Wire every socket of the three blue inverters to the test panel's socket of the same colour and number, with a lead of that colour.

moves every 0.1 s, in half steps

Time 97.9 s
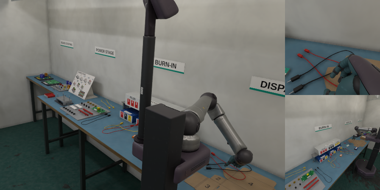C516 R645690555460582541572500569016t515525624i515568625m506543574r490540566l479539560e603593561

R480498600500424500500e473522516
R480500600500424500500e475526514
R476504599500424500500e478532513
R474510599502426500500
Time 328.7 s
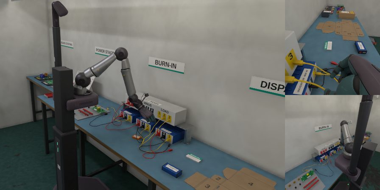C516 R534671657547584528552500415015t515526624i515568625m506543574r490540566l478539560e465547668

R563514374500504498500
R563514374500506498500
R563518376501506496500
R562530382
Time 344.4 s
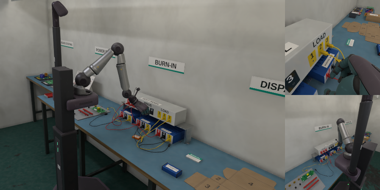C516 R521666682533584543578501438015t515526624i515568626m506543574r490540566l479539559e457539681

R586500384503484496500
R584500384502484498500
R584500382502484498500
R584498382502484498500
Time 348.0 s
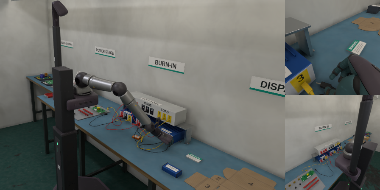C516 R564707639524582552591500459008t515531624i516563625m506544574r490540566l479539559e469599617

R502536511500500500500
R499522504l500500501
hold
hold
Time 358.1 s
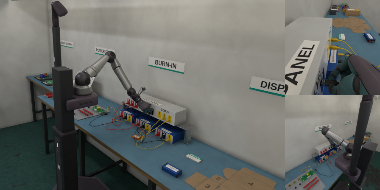C516 R527671704548583530552500415000t508538623i518559627m506545563r490543556l478542551e436561732

R494502497t500495500i499503499
R490504488500494500500t503492501i499506499m500500502r500499502l500499501
R487504482500486498500t505493501i499505499m500497504r500497503l501498505
R484504475500478498500t505496501i498503499m500499507r500499505l500499503
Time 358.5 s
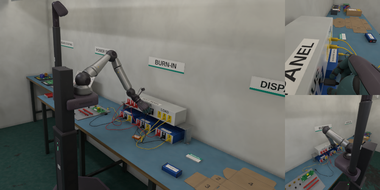C516 R526672703547583531555500416009t510531624i516565626m506544565r490542558l478541553e440557727

R484506475502474498500t504499500i499499499m500500504r500499503l501498504
R483506479502474498500i500498500m500500503r500500502l501498503
R483506481502478498500m500500502r500500502
R488502488502484498500r500500502l500500502
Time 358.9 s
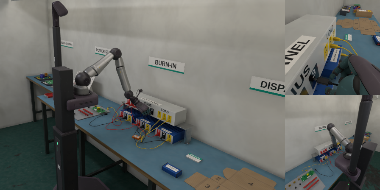C516 R523673700543582538566500425009t514530624i515565626m507543570r490541562l479538557e450552714

Rt501500501m500500502r500500502
Rm500500502r500500502l500500501
Rm500500502r500500502l500500502
Rm500500502r500500502
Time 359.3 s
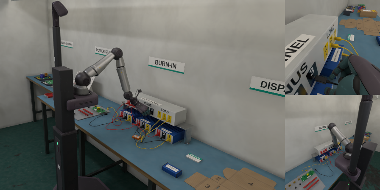C516 R522673699542582540569500427008t515530625i515564626m507543572r490541565l479539560e452551711

hold
Rt500506500i500494500m499501502r500499501
hold
R500500498t500506500i500494500m500501501
Rt500506500i501494500
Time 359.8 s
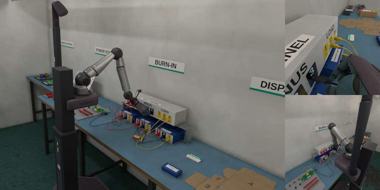C516 R523673699542582540569500427001t515535625i516558626m506544574r490540566l479539560e452551711

Rt500506500i501494500
Rt500506500i501494500
Rt500506498i501493498
Rt501514495i502485495m500500498r500501498l500501498
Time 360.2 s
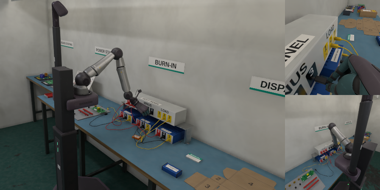C516 R523673699542582540569500427000t515538626i516555627m506544574r490540566l479539560e452551711

R500500502t502523491i504478491m500500497r500500497l501500497
R503498509t503526490i505477490m500500497l501501497
R506496513t503528489i505475489m500500497r500500497l501501497
R510494516i505474488m500500497r500500497
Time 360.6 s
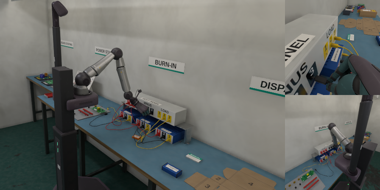C516 R523674699542582540568500427000t514540625i516554626m506544571r490540562l479540556e452551711

R513494520m500500497r500500497l500500498
R517494523m500500497r500500497l500500498
R518494527
R520494530m500500497r500501497l500501498
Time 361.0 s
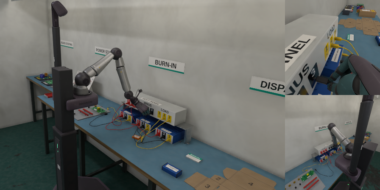C516 R523673700542582539568501426000t511542624i516555627m507544567r491540559l479540554e451552713

R519496531
R516498525m500500497l500501498
Rm500501498r499501499
hold
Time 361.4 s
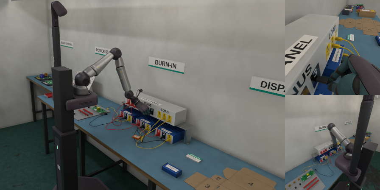C516 R524673701542582539567501426000t511542624i516555627m507545564r490541557l478541552e450552714

hold
R509496518t506520492i505476490r500501500
R502496512t505506497i502490496m500499504r500500502l501499502
R497496506t504490500i500507499m500500507r500499505l501498506
R492498501t504484500i499512499m500499510r500499508l500499504
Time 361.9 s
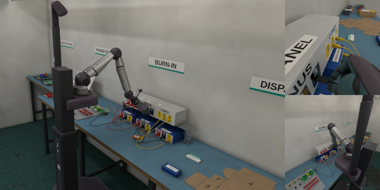C516 R523673701542582539568500427000t513541624i516558626m507544567r490541559l479540554e450551713

R492496499t503482500i499512498r500499507l500499502
R493494495t501490500i500510498l500500502
R484480485t500497500i500504499
R470462475i500500501
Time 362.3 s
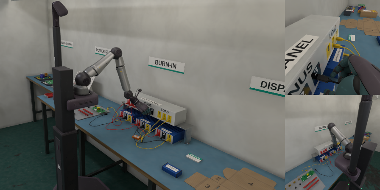C516 R522672701542582540569500427017t516525624i515570624m507543574r490540566l478540557e450550712

R442458468500498500500l500500502
R413466472498496502500i500498501
R392484503498494502500
R382496540497492504500
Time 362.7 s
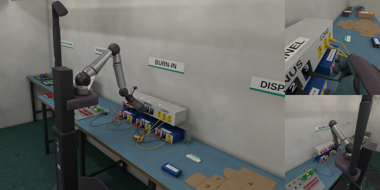C516 R511666697541582540570500428016t515525624i515569626m507543574r490540566l478539559e445542709

R381504572497490504500
R383504586497488504500
R384506589497488504500e408498566
R384506589497488504500e403498563
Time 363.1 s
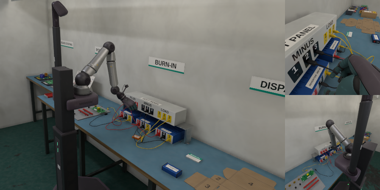C516 R491667710537583541574500433016t515525624i515568626m507543574r490540566l478540559e433540718

R384506589495490503500e397500558
R384506589495490503500e399498546
R386506589495490503500e401498537
R386508589497488504500e404498527
